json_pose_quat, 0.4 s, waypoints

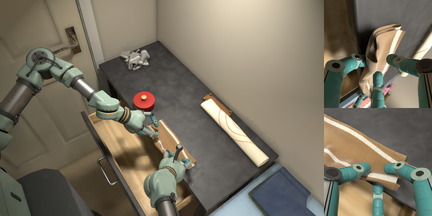R 616 -71 874, 60 36 -71, 14 -92 -36, 25, tips 0 -23 145, 17 10 144, -17 10 144. L 611 96 875, 61 -35 -71, 74 57 36, 27, tips 0 24 145, 17 -10 144, -18 -10 144. Base. Camera 336 -356 1732, 34 50 -80, 84 -55 2
{"right": {"position": [0.616, -0.071, 0.874], "rotation": [0.195, -0.924, -0.007, -0.329], "gripper": 0.025, "thumb": [0.000, -0.023, 0.145], "index": [0.017, 0.010, 0.144], "middle": [-0.017, 0.010, 0.144]}, "left": {"position": [0.611, 0.096, 0.875], "rotation": [0.380, 0.462, 0.801, 0.003], "gripper": 0.027, "thumb": [0.000, 0.024, 0.145], "index": [0.017, -0.010, 0.144], "middle": [-0.018, -0.010, 0.144]}, "base": [0.000, 0.000, 0.000]}

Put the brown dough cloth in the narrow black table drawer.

{"right": {"position": [0.618, -0.071, 0.873], "gripper": 0.014, "thumb": [0.000, -0.019, 0.145], "index": [0.012, 0.007, 0.144], "middle": [-0.012, 0.007, 0.144]}, "left": {"position": [0.613, 0.097, 0.874], "gripper": 0.030, "thumb": [0.000, 0.025, 0.146], "index": [0.022, -0.012, 0.147], "middle": [-0.021, -0.012, 0.146]}}
